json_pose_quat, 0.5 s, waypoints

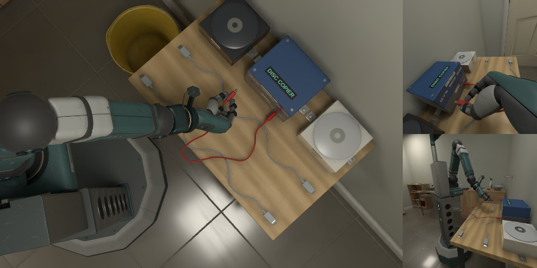R 100 -518 120, 60 -51 -62, -78 -54 -31, 1, tips 17 36 124, 17 58 125, 7 45 63. Base. Camera -87 -404 1373, 9 -2 -100, -20 -98 1
{"arm": {"position": [0.100, -0.518, 0.120], "rotation": [0.066, 0.763, -0.475, 0.433], "gripper": 0.001, "thumb": [0.017, 0.036, 0.124], "index": [0.017, 0.058, 0.125], "middle": [0.007, 0.045, 0.063]}, "base": [0.000, 0.000, 0.000]}

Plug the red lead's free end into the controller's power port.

{"arm": {"position": [0.107, -0.545, 0.095], "rotation": [0.013, 0.706, -0.551, 0.445], "gripper": 0.000, "thumb": [0.018, 0.044, 0.121], "index": [0.017, 0.049, 0.122]}}
